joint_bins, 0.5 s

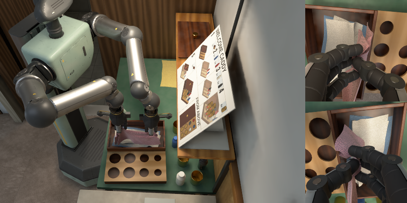R joints 120 34 -115 121 -70 18 59, 451 -145 974, 0 2 -100, -44 90 2, 0, tips 0 -4 143, 23 -2 143, 0 12 148, -23 3 144. L joints 111 -14 -119 56 -72 36 -83, 592 -88 969, 0 0 -100, 45 -89 0, 0, tips 0 4 143, 23 0 142, 0 -12 148, -23 1 144. Torso joints 702. Base. Camera 908 -696 2065, -28 55 -78, 89 45 0

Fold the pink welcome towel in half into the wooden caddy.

133 133 129 125 123 134 120 0 128 128 128 128 128 128 128 128 128 128 128 128 130 112 116 103 123 148 117 0 128 128 128 128 128 128 128 128 128 128 128 128 128 128 128 128
